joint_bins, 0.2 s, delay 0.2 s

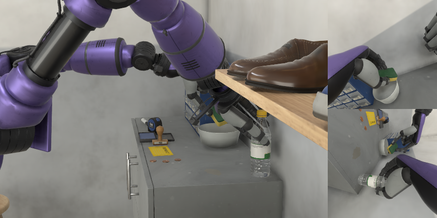R joints 8 141 -19 116 -66 -3 141, 790 -698 937, 53 -47 -71, 67 74 0, 54, tips 26 42 217, 37 123 219, 7 122 219, -22 118 213, -48 122 191. L joints 115 -17 -94 45 69 -35 46, 974 -422 977, 28 -37 -89, -74 50 -45, 41, tips 27 -45 219, 42 -109 219, 11 -114 220, -17 -71 114, -37 -69 103. Torso joints 217. Camera -622 -1435 1350, 77 61 -20, 62 -78 -1

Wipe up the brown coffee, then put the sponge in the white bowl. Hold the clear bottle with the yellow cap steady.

128 128 128 128 128 128 128 60 128 128 128 128 128 128 128 128 128 128 128 128 128 128 128 126 127 130 121 131 131 115 39 128 128 128 128 128 128 128 128 128 128 128 128 128 128 128 128
